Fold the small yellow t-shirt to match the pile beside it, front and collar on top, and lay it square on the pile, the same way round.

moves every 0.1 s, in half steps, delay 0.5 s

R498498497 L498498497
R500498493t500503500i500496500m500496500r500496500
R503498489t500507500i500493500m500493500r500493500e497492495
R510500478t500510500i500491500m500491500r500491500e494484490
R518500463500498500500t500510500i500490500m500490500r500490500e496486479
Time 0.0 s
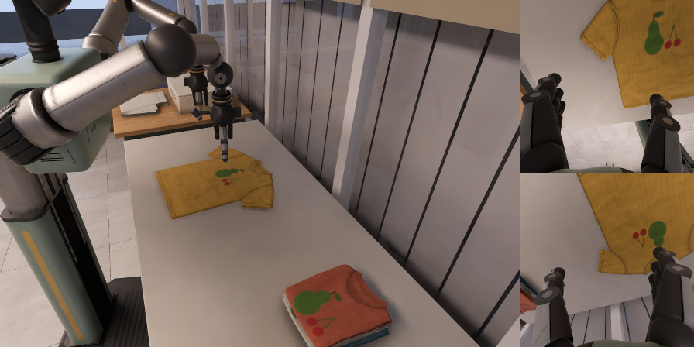C533 R469626487500600500488500599126t500425645i523574647m500574647r477574647e453535416 L438627568501600499511499401126t500576645i523426647m500426647r477426647e372528592

R524500455t500509499i500490499m500490499r500490499e502492468
R529500447502498499500t500507499i500490499m500490499r500490499
R530502442500496500500t500506500i500490500m500490500r500490500 L499498498
R532502441t500506500i500489500m500489500r500489500
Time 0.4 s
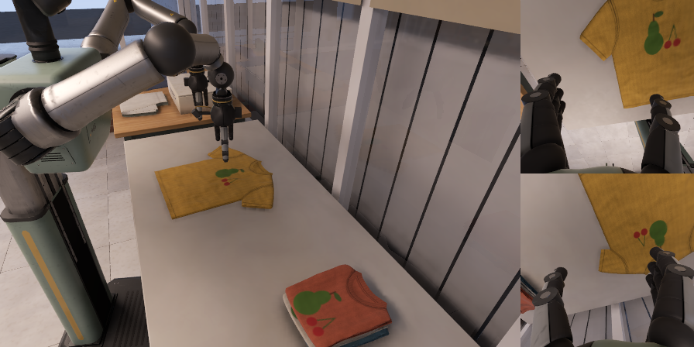C533 R470626485500600500488500599117t500431646i523566647m500566647r477566647e453533415 L438628568501600499511499401126t500576645i523426647m500426647r477426647e372528592

R531500443500498500500t500507500i500489500m500489500r500489500
R530500442t500509500i500488500m500488500r500488500
R530500442500498500500t500509500i500489500m500489500r500489500
R528502443500496500500t500510500i500488500m500488500r500488500
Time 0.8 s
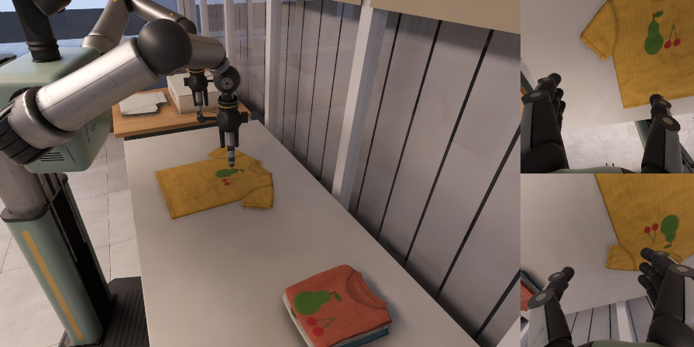C533 R477626473500600500485500599093t500441645i523552647m500552647r477552647e453532406 L438627568501600499511499401126t500576645i523426647m500426647r477426647e372528592

R530502442t500510500i500495500m500495500r500495500e496496470
R530500442499498498500t500510499i500495500m500495500r500495500
R531498443499498498500t500510499i500496500m500496500r500496500
R529502445500498500500t500510500
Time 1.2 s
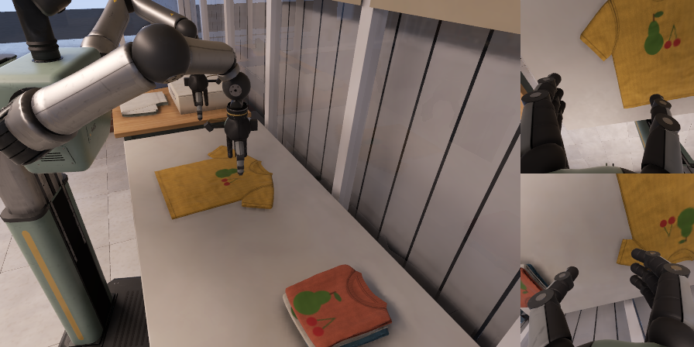C533 R484627462500600500484500599073t500449645i523540647m500540647r477540647e454533397 L438627568501600499511499401126t500576645i523426647m500426647r477426647e372528592

R529502447500498500500t500504500
R525502452500498500500t500515497i500491498m500491498r500491498
R518500463500498500500t500502500i500499500m500499500r500499500
R510498475t500504500i500499500m500499500r500499500
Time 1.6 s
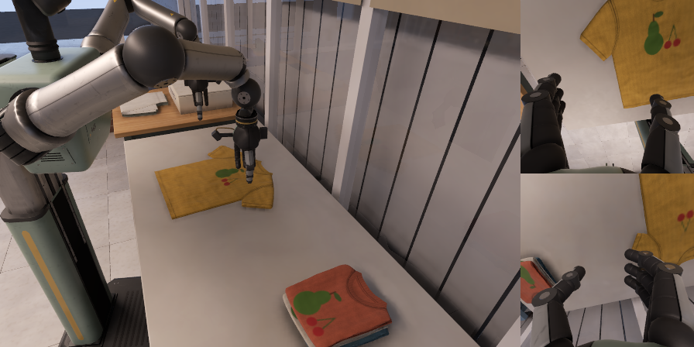C533 R491627450500600500482500598055t500460645i523532647m500532647r477532647e452532389 L438627568501600499511499401126t500576645i523426647m500426647r477426647e372528592

R505498485t500498501i500504501m500504501r500504501
hold
hold
hold
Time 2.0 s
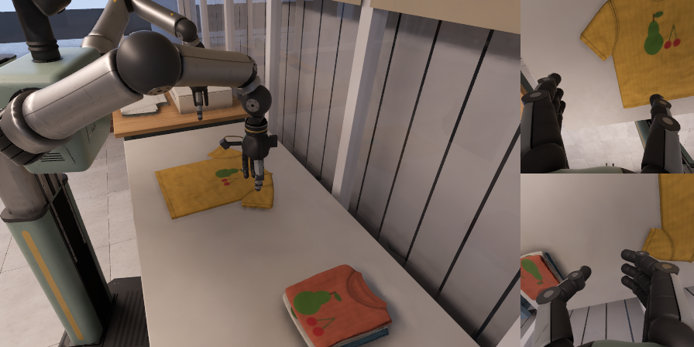C533 R497628440500600500480500598039t500470644i523527646m500527646r477527646e452533384 L438627568501600499511499401126t500576645i523426647m500426647r477426647e372528592

hold
hold
R496498498
R495498496
hold
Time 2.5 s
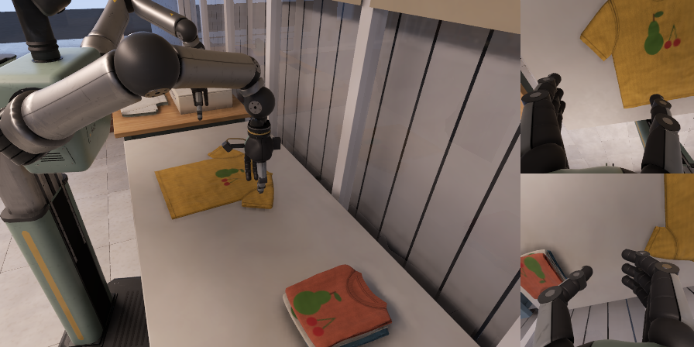C533 R498628439500600500480500598044t500468645i523530647m500530647r477530647e452533383 L438627568501600499511499401126t500576645i523426647m500426647r477426647e372528592

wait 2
B500502505
B501506519
B502510536
B502515551
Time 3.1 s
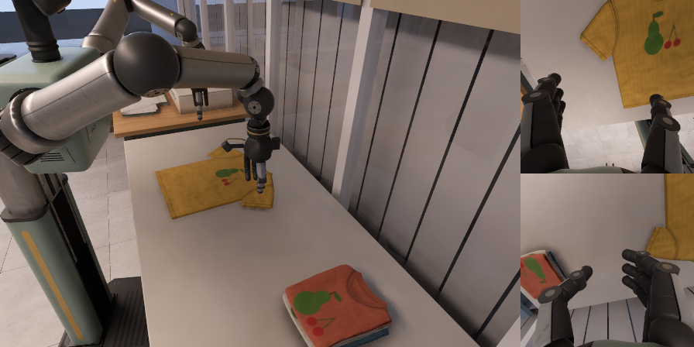C533 R497628438500600500480500598044t500468645i523530647m500530647r477530647e452533383 L438627568501600499511499401126t500576645i523426647m500426647r477426647e372528592

B503518560
B503519562
B502517559
B502514549
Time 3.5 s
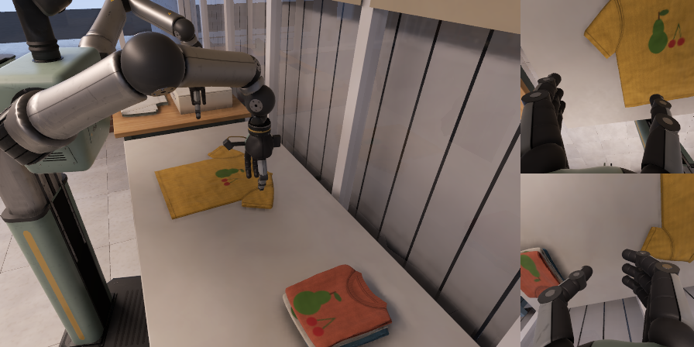C533 R498628448500600501475499597044t500468645i523530647m500530647r477530647e456533390 L432627573501600500517500401126t500576645i523426647m500426647r477426647e365528595

B502510534
B501505516
hold
hold
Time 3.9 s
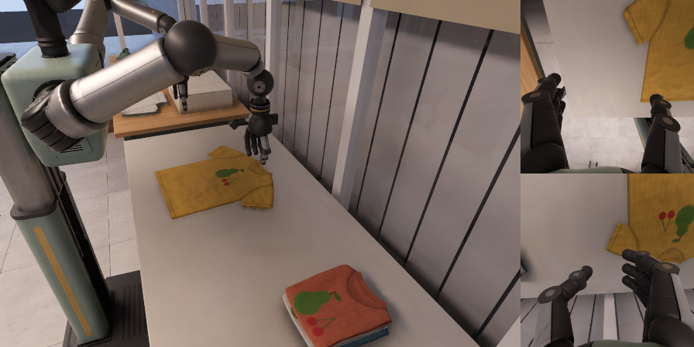C533 R497628484500600500458500591044t500468645i523530647m500530647r477530647e466533418 L409628596501600499534499406126t500576645i523426647m500426647r477426647e339528603

hold
hold
hold
hold
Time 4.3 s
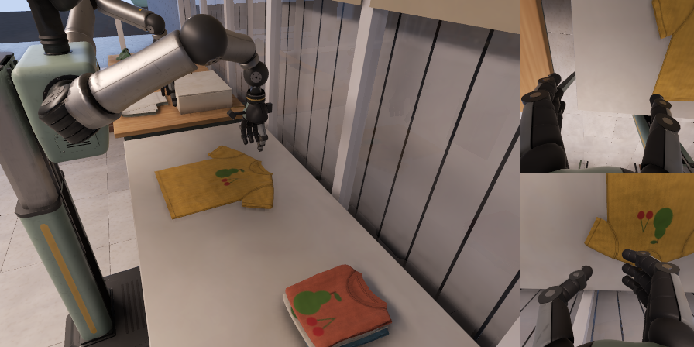C533 R495627496500600500452500588044t500468645i523530647m500530647r477530647e469533428 L400628601501600499540499408126t500576645i523426647m500426647r477426647e330528605

hold
hold
hold
hold
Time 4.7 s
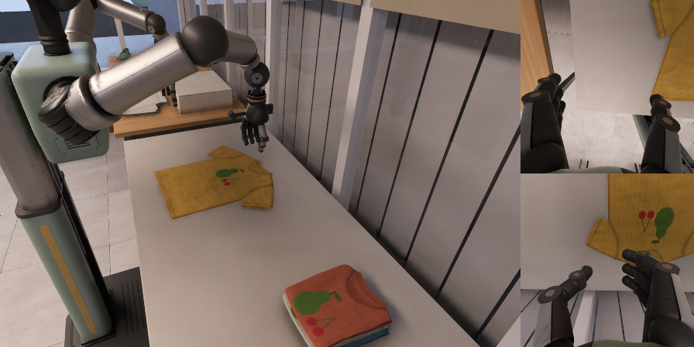C533 R495627495500600500452500588044t500468645i523530647m500530647r477530647e469533428 L400628601501600500540499408126t500576645i523426647m500426647r477426647e330528605

L498498501499498498500
L498498504498494497500
L496498505498488497500
L495498508497486495500
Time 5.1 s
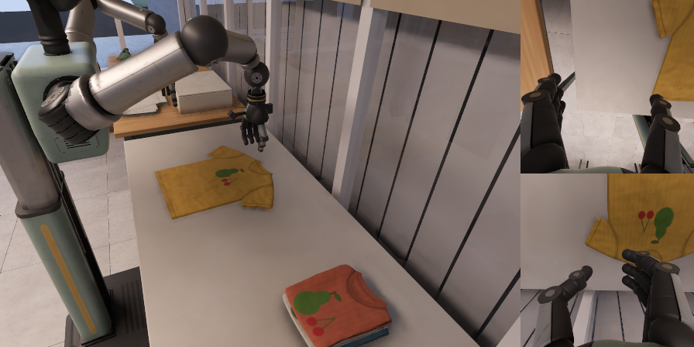C533 R495628495500600500452500588044t500468645i523530647m500530647r477530647e468533428 L400627601501600500540499408126t500576645i523426647m500426647r477426647e330528605

L496500509494482494500e483512503
L496502512493478493500e480514503
L497502514492476491500e479520504
L498504513490474492500
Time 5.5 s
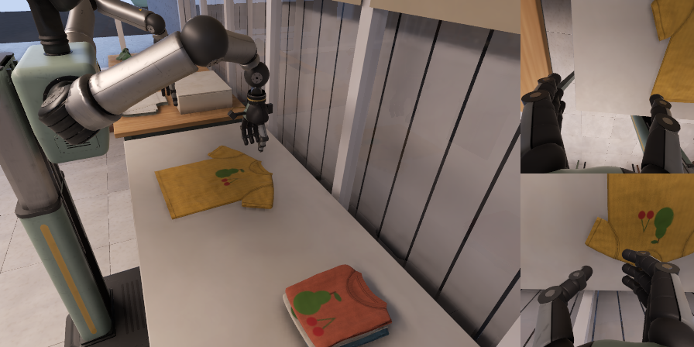C533 R495628495500600500452500588044t500468645i523530647m500530647r477530647e468533428 L400628602503600498544497410126t500576645i523426647m500426647r477426647e328530605

L499508510488472491500
L500510512487470489500
L504512510484468489500e472544508
L507516507482468490500
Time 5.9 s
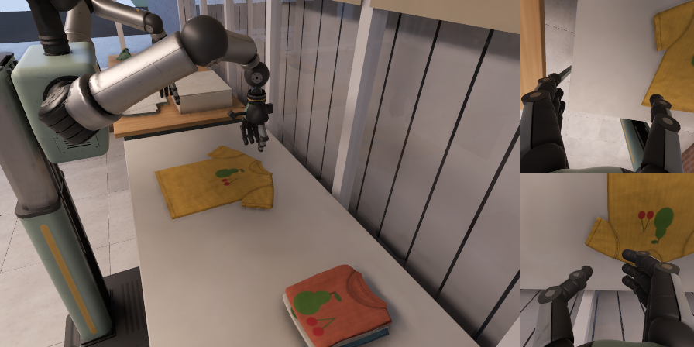C533 R495628495500600500452500588044t500468645i523530647m500530647r477530647e469533428 L400628605509599494557490419126t500576645i523426647m500426647r477426647e322534606

L511518503479466489500
L517522497478468490500e484562512
L524524493475468490500e489572513
L530526488471470492500e498576515
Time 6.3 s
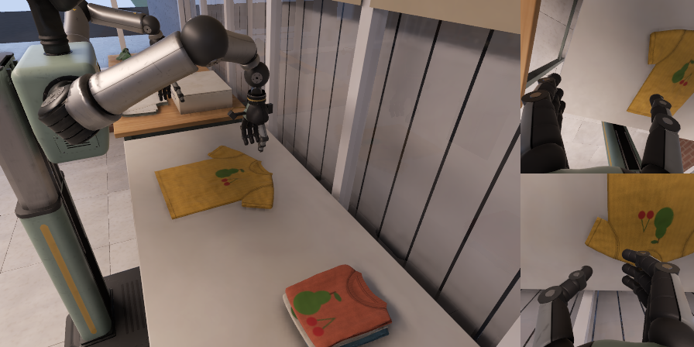C533 R495628495500600500452500588044t500468645i523530647m500530647r477530647e469533428 L401631608518597486573477435126t500576645i523426647m500426647r477426647e315543608

L540528480471472494500e509576518
L546528472471474494500e518576515
L555526467472476496500
L560522461470480497500
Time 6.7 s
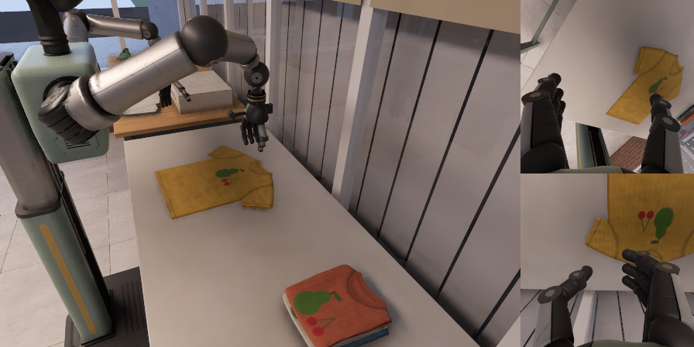C533 R495627495500600500452500588044t500468645i523530647m500530647r477530647e468533428 L405636608530592475583462460126t500576645i523426647m500426647r477426647e311555610

L565520453469482500500e550568516
L572516449472484503500e559556513
L577510446474488504500e571548513
L577508439476492507500e575538508
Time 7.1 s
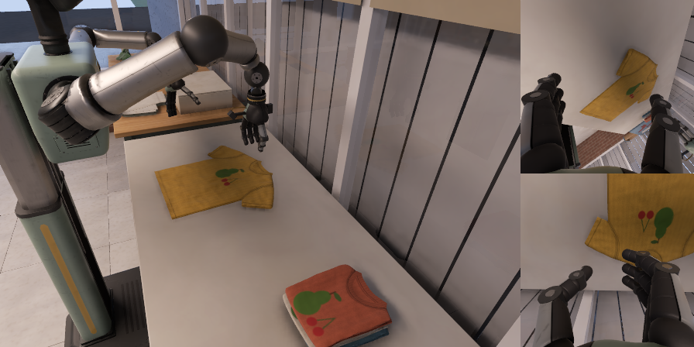C533 R495628495500600500452500588044t500468645i523530647m500530647r477530647e468533428 L416642602540583461587453487126t500576645i523426647m500426647r477426647e314571613

L576504432479494508500e585530509
L573500432483496510500e588520505
L569500429486498516500e594510501
L564500428490500518500e599498498
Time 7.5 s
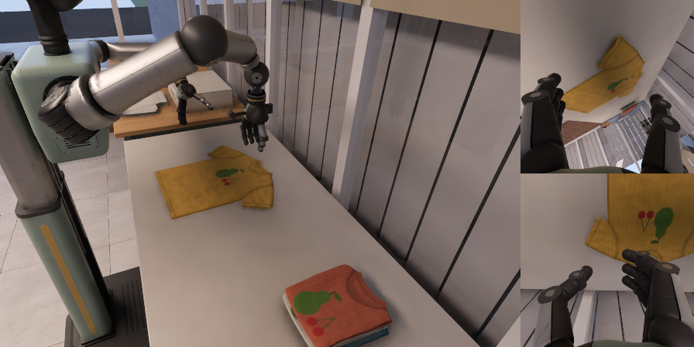C533 R495628495500600500452500588044t500468645i523530647m500530647r477530647e468533428 L432645591543574449588454508126t500576645i523426647m500426647r477426647e326583616

L557502428495500522500e601488492
L546504434501500525500e600476488
L538504439505500527500e599468482
L530504446510498527500e595460479
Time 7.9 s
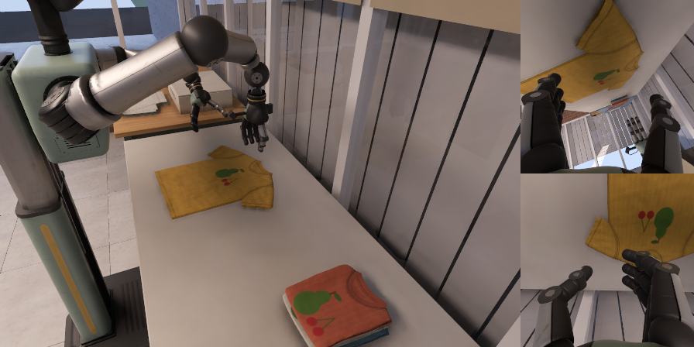C533 R495628495500600500452500588044t500468645i523530647m500530647r477530647e468533428 L448646577538570440592464516126t500576645i523426647m500426647r477426647e345588617

L524504459516496526500e586450476
L521502473520496525500e584446469
L517498485524494523500e577440465
Re501502506 L515496498527492521500e569440463
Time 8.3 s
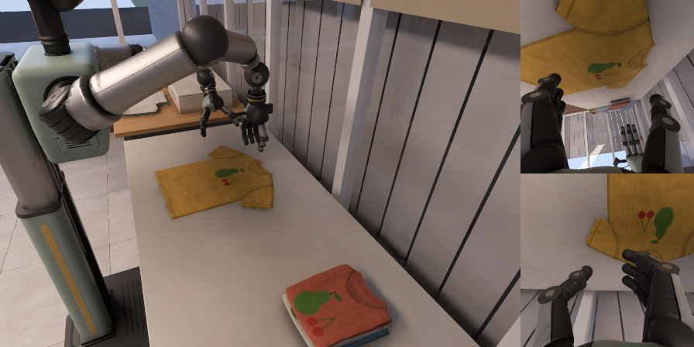C533 R495628495500600500452500588044t500468645i523530647m500530647r477530647e468533428 L459647562524575439597483516126t500576645i523426647m500426647r477426647e366583614

L514492508528490518500e560438461
L512488516528488516500e554442458
L514480522529488513500e546444460
L512480528528486511500e540446459
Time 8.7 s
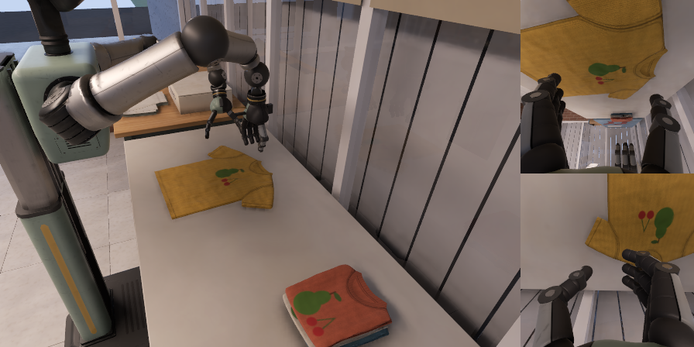C533 R495627495500600500452500588044t500468645i523530647m500530647r477530647e469532428 L464649556510587451598499519126t500576645i523426647m500426647r477426647e383571608

L512478530526486508500e534450460
L510476531525488506500e526452463
L509476530523488503500e524462467
L507476526520490502500e519468470
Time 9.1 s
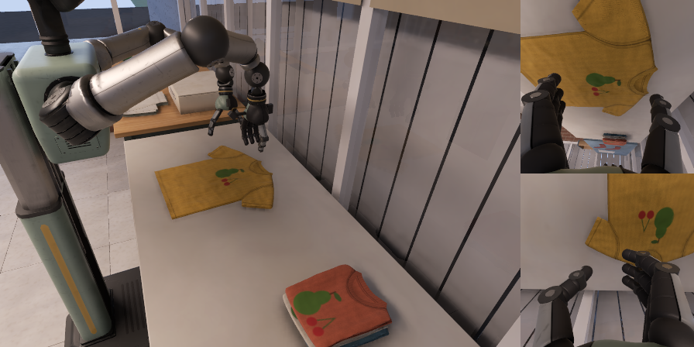C533 R495627495500600500452500588044t500468645i523530647m500530647r477530647e468533428 L467647560503596471596506528126t500576645i523426647m500426647r477426647e394558600

R497498499 L505478523515492502500e517474473
L504480518513494502500e514480477
L501486513510494501500e510486482
L500490507506496499500
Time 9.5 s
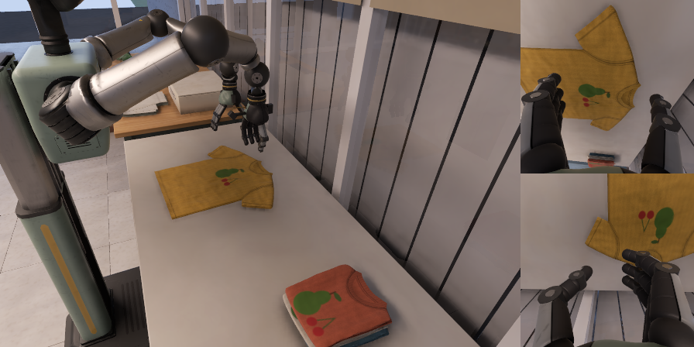C533 R495628495500600500452500588044t500468645i523530647m500530647r477530647e468533428 L470642568501599489592504538126t500576645i523426647m500426647r477426647e399548593

L499494503
hold
hold
hold
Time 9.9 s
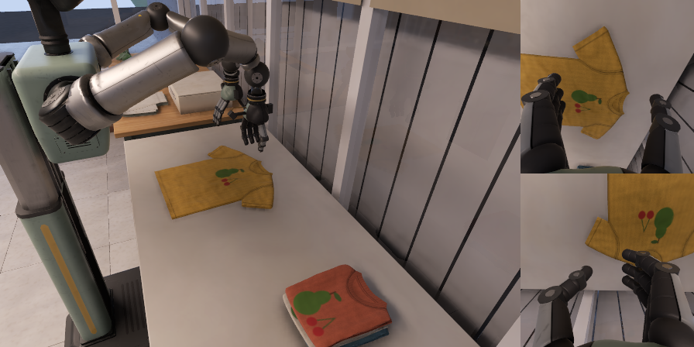C533 R495628495500600500452500588044t500468645i523530647m500530647r477530647e468533428 L471638572500600499590501543126t500576645i523426647m500426647r477426647e401542589

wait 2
L496498498
L495496496
L496496498
hold
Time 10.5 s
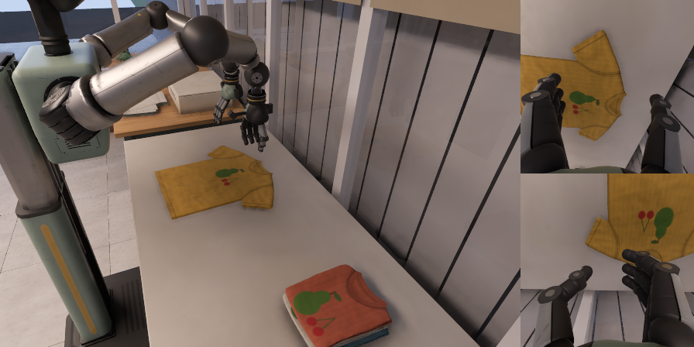C533 R495628495500600500452500588044t500468645i523530647m500530647r477530647e468533428 L471638573500600500590500544126t500576645i523426647m500426647r477426647e400542589

hold
R499502498500498500500 L497502499t500499500i500501500m500501500r500501500
R500506500500494500500 L497504499t500496500i500504500m500504500r500504500
R499512503500488500500 L499508498t500492500i500508500m500508500r500508500
R500516504500482500500 L501512497t500490500i500509500m500509500r500509500
R502524508500476500500 L501518497t500490500i500510500m500510500r500510500
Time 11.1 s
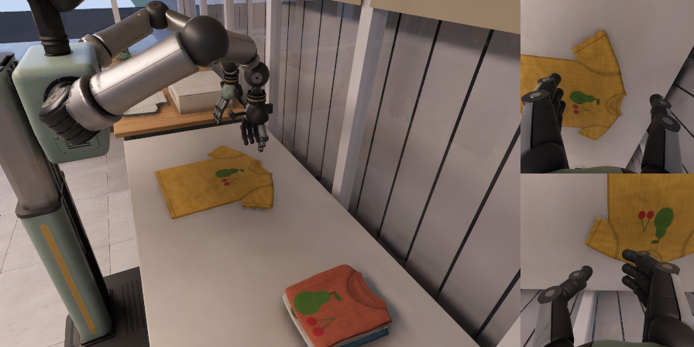C533 R495628495500600500452500588044t500468645i523530647m500530647r477530647e468533428 L471638573500600500590500544126t500576645i523426647m500426647r477426647e400542589

R505530509500470500500 L501524497t500491500i500510500m500510500r500510500
R505534509502466499500 L501528497501500502500t500493500i500511500m500511500r500511500
R505536509502464499500 L501528497t500494500i500511500m500511500r500511500
R505536509500464500500 L501526497t500494500i500511500m500511500r500511500
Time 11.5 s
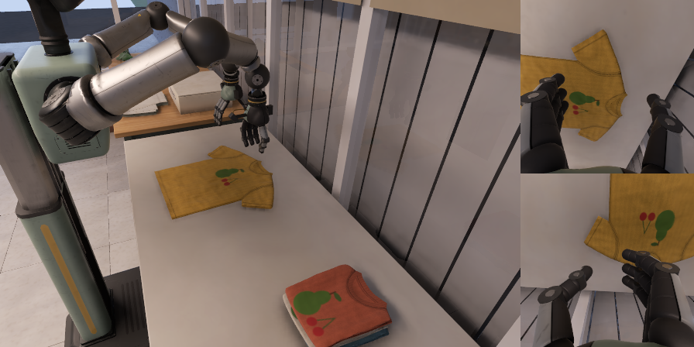C533 R496630496499600500445500583044t500468645i523530647m500530647r477530647e469534430 L471640573500600500590500544116t500568645i523434647m500434647r477434647e401543589

R505536509500464500500 L500528496t500493500i500511500m500511500r500511500
R504536510502466499500e510530520 L501526497t500492499i500511500m500511500r500511500
R504536510502464499500e511534519 L501528497t500491499i500511500m500512500r500512500
R505536509500464500500e510534520 L501528497t500490500i500512500m500512500r500512500
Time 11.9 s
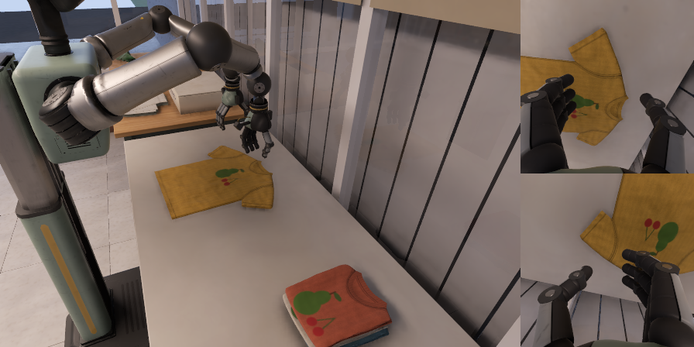C533 R497638498499600500426500567044t500468645i523530647m500530647r477530647e470537433 L472646572499600500590501544094t500559646i523447647m500447647r477447647e403546589

R505536509499466498500e508536521 L501526497t500490500i500505500m500505500r500505500
R505536509501466497500e505530520 L501528497t500490500i500505500m500505500r500505500
R505536509500464500500e505534520 L501528497t500491500i500503500
R506534510500464500500e507540519 L500526496t500490500
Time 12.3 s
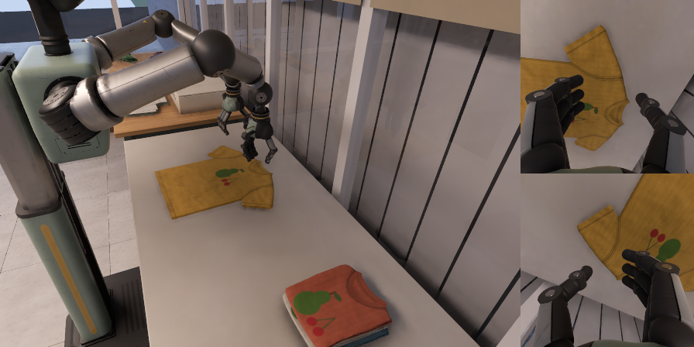C533 R499646500499600500411499545044t500468645i523530647m500530647r477530647e472542437 L472652572499600500590501544072t500551645i523460647m500461647r477461647e405550588

R505536509500466500500e504532521 L500528496t500496499i500504499m500503499r500503499
R505536509502466499500 L501528497t500485497i500509498m500509498r500509498
R505536509502464499500e501532525 L501528497t500498500i500501500m500501500r500501500
R505536509500464500500e502538522 L501526497t500495499i500501500m500501500r500501500
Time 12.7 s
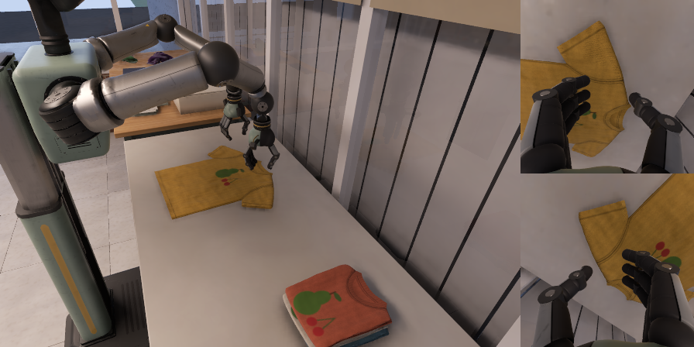C533 R501654503500600500402500519044t500468645i523530647m500530647r477530647e473549440 L473659571499600500590501544054t500540645i523468647m500468647r477468647e407554588

R505536509500464500500e500536523 L501528497t500502501i500496501m500496501r500496501
R505532509502466499500e499532522 L501526497e510530494
R505530509502468499500e498534520 L501524497e508534498
R504526507500474500500e499530517 L499520498
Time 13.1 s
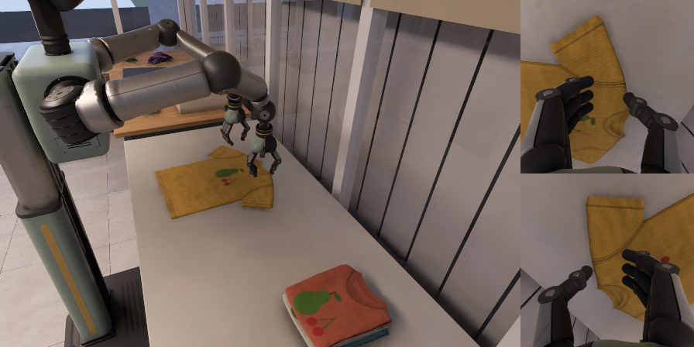C533 R502663505500600500400500492044t500468645i523530647m500530647r477530647e474555444 L473665571499600500590501544039t500530644i523474646m500474646r477474646e408558587

R500520504500480500500e497528518 L499514498
R499512503500488500500e498522513 L499508498
R500508500502492499500e500518504 L499504498
Re499514503
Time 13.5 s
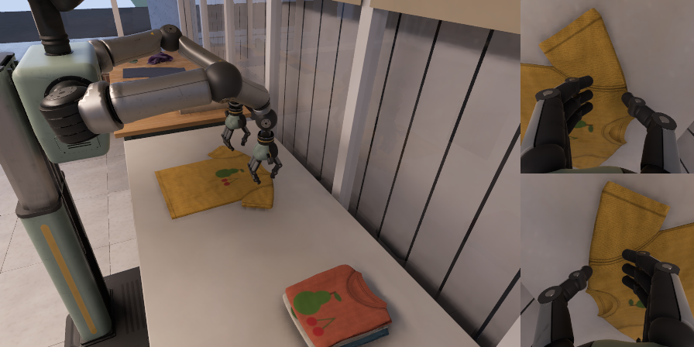C533 R504670507500600500406500467044t500468645i523530647m500530647r477530647e474562448 L474671571499600500590501544044t500532645i523470647m500470647r477470647e409563587

L498500497
hold
hold
hold
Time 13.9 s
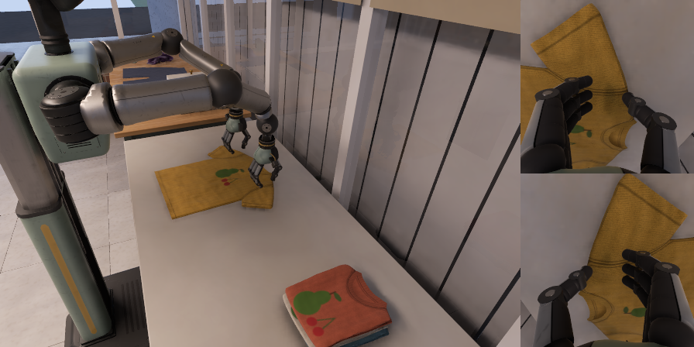C533 R505674508499600500410500456044t500468645i523530647m500530647r477530647e474566449 L474674571500600500590501544044t500532645i523470647m500470647r477470647e410565586

hold
R496500498 L499500498
R496504500498500501500 L499504498
R497508502 L501506497
R497510502 L501508497501500502500
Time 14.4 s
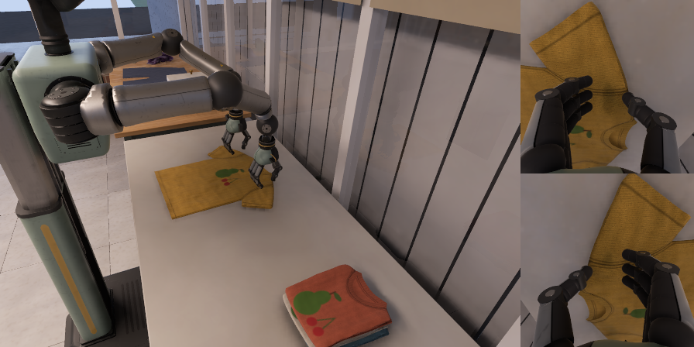C533 R505674508500600501410500456044t500468645i523530647m500530647r477530647e474566449 L474674570500600500590501544044t500532645i523470647m500470647r477470647e410565586

R498508501 L500510496
R498508501498500501500 L500508496
R497508502 L499506498500500500500
R496510500 L499508498
R496510500 L500510496498500501500
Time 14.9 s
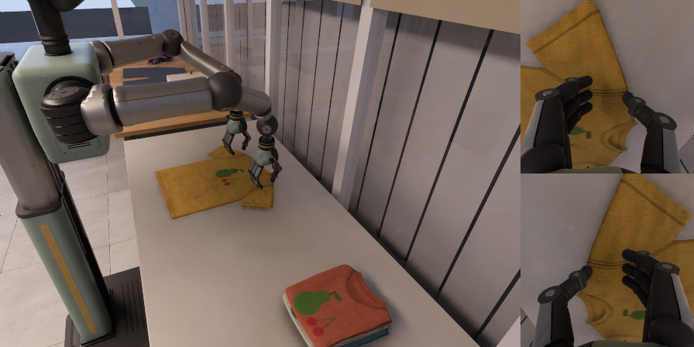C533 R504676509499600500410499456044t500468645i523530647m500530647r477530647e474568450 L475676570499600500590501544044t500532645i523470647m500470647r477470647e411566585

R497508502498500501500 L500508496
R498504501 L500504496
L499502498
R496500498
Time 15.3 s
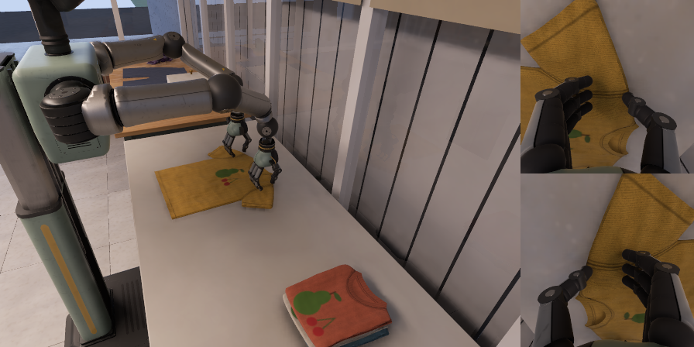C533 R504678509498600499410498456044t500468645i523530647m500530647r477530647e473570452 L475678570499600500590501544044t500532645i523470647m500470647r477470647e412568584

hold
hold
L497498499
R499502498 L497500499
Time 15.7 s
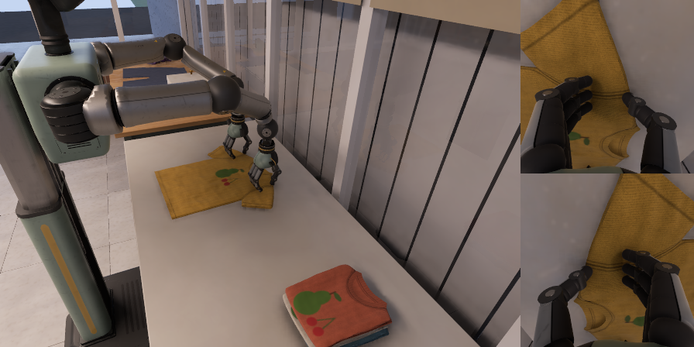C533 R504680510498600498410497456044t500468645i523530647m500530647r477530647e473571454 L475680569498600499590502544044t500532645i523470647m500470647r477470647e413569584

R499504498 L497504499
R496506498 L497506499
R496504498 L499504498
R498504497 L499504498
R498506497
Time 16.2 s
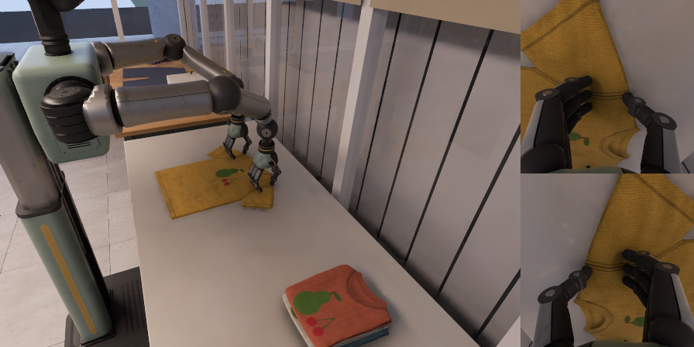C533 R504680510498600498410497456044t500468645i523530647m500530647r477530647e473571454 L475680569498600499590502544044t500532645i523470647m500470647r477470647e413570584

L497504499
Lt500501500
Rr500501500
Rt500499501 L497506499
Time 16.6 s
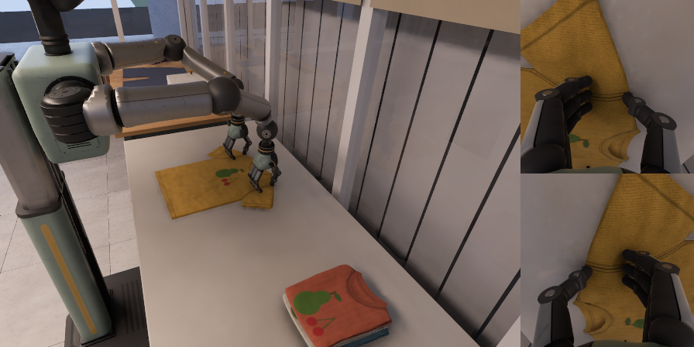C533 R504681510498600498410498456044t500468645i523530647m500530647r477530647e473572454 L475681569498600499590502544044t500532645i523470647m500470647r477470647e413570583

Rm500501500
hold
Ri500501500 L497504499501500502500
hold
Lt500501501r500499500
Rt500498500
Rt500501500i500499500 Lt500500501i500501500m500501500r500501500
Rt500508498i500496499m500496499r500497499 Lt500492498i500505499m500505499r500505499
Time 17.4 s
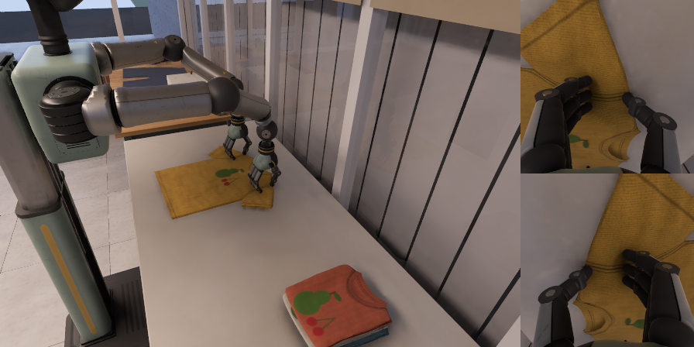C533 R504681510498600499410498456044t500468645i523530647m500530647r477530646e473572454 L475681569498600499590502544044t500532645i523470647m500470647r477470647e413570583

Rt500514497i500493499m500493499r500493499 Lt500484496i500509498m500509498r500509498
Rt500519495i500491498m500490498r500490498 Lt500482495i500510498m500510498r500510498
Rt500522492i500488497m500488497r500487497 Lt500482494i500511498m500511498r500511498
Rt500513496i500491499m500491499r500491499 L499502498t500491498i500507499m500507499r500507499
Rt500503500i500495500m500496500r500496500 L499504498t500499501i500504500m500504500r500504500
Rt500496503i500499501m500499501r500499501 Lt500503503i500501501m500501501r500501501
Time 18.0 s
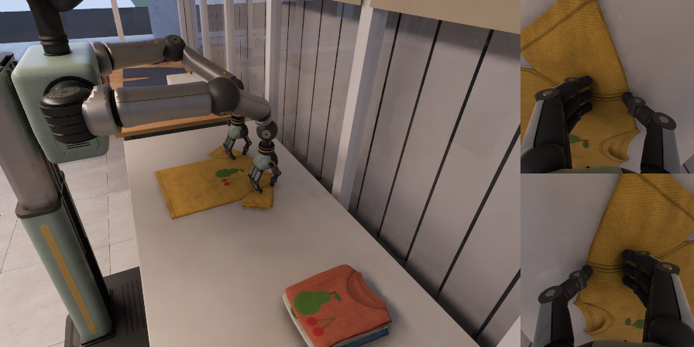C533 R504681510498600498410497456036t500474644i523528646m500528646r477528646e473572454 L475681569498600500590502544034t500526644i523474646m500474646r477473646e413571583

R500502500t500494504m500500502r500500502 Lt500505503i500499501
R500504500t500494504i500501502r500501502 L497504499t500505503r500499502
Rm500501501 Li500499501m500499501
Rt500497502
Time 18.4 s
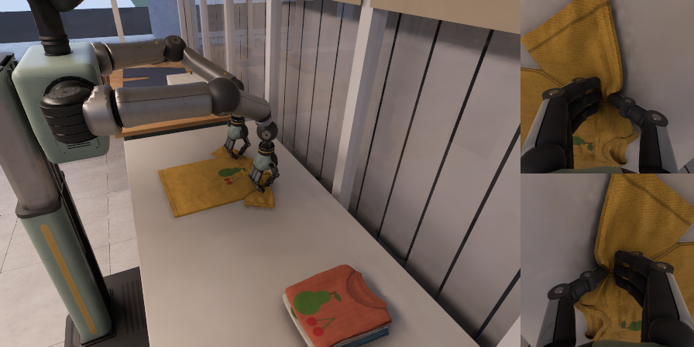C533 R504682510498600498410497456009t500491638i523517644m500518644r477517644e472572454 L475682569498600499590502544011t500512640i523483644m500483644r477482644e413571583

Rt500497501m500501501r500501501 Lt500504501i500498501m500498501r500498501
Rt500494501i500504500m500503501r500504501 Lt500506502i500496501m500496501r500496501
Rt500490502i500506501m500506501r500506501 Lt500509502i500493501m500493501r500493501
R497504499t500489502i500507501m500507501r500507501 Lt500510502i500493501m500493501r500492501
